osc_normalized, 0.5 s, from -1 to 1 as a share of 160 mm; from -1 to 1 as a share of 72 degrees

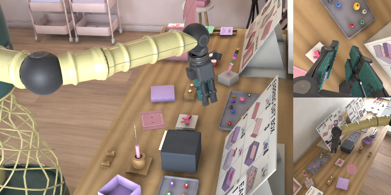R 960 -103 135, 14 6 -99, 48 -88 1, 25. Camera 1055 -1343 945, -20 82 -54, 98 19 -8

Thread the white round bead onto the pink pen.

[0.397, 0.031, -0.122, 0.034, -0.170, -0.342, 0.55]
